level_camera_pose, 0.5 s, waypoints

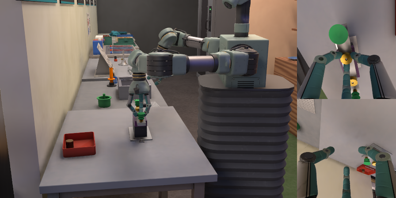R 2 369 1735, -41 91 -3, 8 1 -100, 70, tips 0 -43 146, 37 21 147, -37 21 147. L -43 463 1441, 1 99 -10, -92 -3 -39, 23, tips 0 19 146, 17 -10 146, -17 -9 146. Base. Camera 579, 0 27 96, 100 1 0
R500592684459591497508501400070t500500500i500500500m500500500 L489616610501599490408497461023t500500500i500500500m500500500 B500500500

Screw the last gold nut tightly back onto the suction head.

Rt500500501i501501500 L489616610501599489427508568008t500483491i479513487m523510488
